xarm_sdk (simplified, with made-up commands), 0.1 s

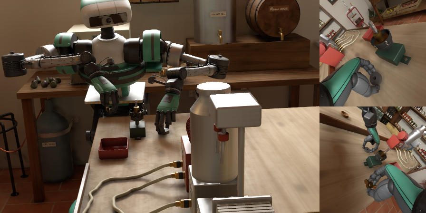R 442 49 73, -1 0 -100, 68 73 -1, 13, tips 16 30 124, 24 59 126, 7 56 125, -10 43 56, -22 42 51. L 532 269 16, 0 0 -100, -94 35 0, 38, tips 15 -20 125, 24 -73 125, 6 -72 125, -10 -43 56, -22 -42 51. Base. Camera 2283 372 640, -95 -6 -29, -6 100 -4
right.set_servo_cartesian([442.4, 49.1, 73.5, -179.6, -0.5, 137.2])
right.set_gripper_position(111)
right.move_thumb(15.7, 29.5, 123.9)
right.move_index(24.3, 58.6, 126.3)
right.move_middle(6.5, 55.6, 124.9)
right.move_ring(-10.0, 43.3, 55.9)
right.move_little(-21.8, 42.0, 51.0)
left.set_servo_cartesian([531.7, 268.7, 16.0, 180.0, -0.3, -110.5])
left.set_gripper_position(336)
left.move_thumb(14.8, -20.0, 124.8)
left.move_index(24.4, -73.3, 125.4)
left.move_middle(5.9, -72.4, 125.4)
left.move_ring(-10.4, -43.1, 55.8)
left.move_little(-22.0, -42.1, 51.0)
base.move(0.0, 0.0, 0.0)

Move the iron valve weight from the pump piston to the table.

right.set_servo_cartesian([442.2, 49.1, 73.5, -179.6, -0.5, 137.2])
right.set_gripper_position(0)
right.move_thumb(16.9, 37.1, 122.6)
right.move_index(22.7, 51.2, 124.0)
right.move_middle(6.6, 55.3, 124.8)
right.move_ring(-10.1, 43.0, 55.8)
right.move_little(-21.2, 41.2, 51.8)
left.set_servo_cartesian([531.0, 268.6, 14.9, 179.9, -0.2, -110.5])
left.set_gripper_position(361)
left.move_thumb(14.8, -18.5, 124.8)
left.move_index(24.4, -75.7, 125.4)
left.move_middle(5.9, -74.4, 125.5)
left.move_ring(-10.6, -42.7, 55.8)
left.move_little(-21.7, -42.0, 51.0)
